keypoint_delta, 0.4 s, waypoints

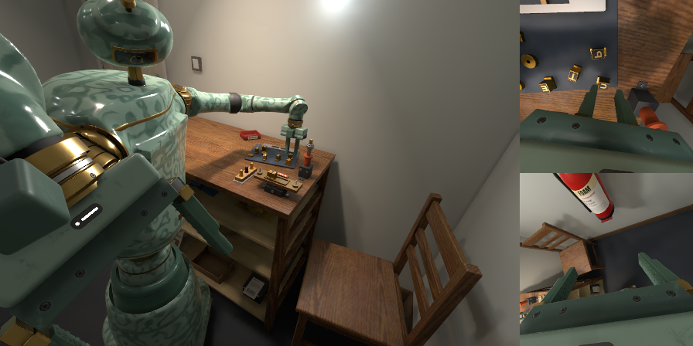R -59 205 122, 58 81 -6, -47 27 -84, 110. L 177 455 995, 0 100 -8, 83 -5 -55, 31. Base. Camera 532, 3 50 86, 100 -6 0

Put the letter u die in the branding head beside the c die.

R500500500 L497543500500501500500500501 B500500500
